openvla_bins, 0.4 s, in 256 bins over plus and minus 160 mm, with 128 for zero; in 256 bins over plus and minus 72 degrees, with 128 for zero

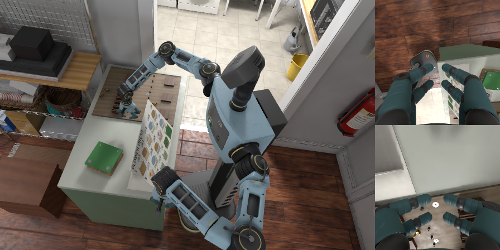R -348 -53 1481, -10 56 82, -95 -29 8, 18, tips 19 -17 109, 19 17 109, -19 17 109, -19 -17 109. L -92 299 986, -9 55 83, -96 -25 7, 15, tips 18 15 131, 19 -16 131, -19 -15 131, -19 16 131. Base. Camera 2142, 9 -55 -83

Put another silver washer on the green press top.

141 110 175 128 128 128 40 128 128 128 128 128 128 128 128 128 128 128 128 128 128 128 128 128 128 34 128 128 128 128 128 128 128 128 128 128 128 128 128 128 128
